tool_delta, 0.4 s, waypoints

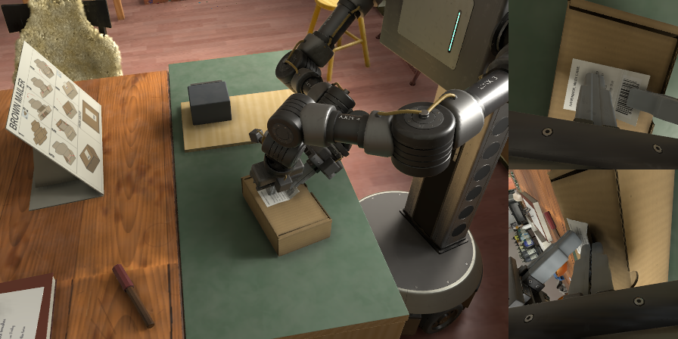R 59 831 829, -77 54 -34, 50 84 22, 0. L 7 829 810, -14 94 32, 91 0 40, 0. Base. Camera 1670, -3 69 73, 100 4 0

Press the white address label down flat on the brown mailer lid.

R500492499500500500514 L498500504500500500501 B500500500
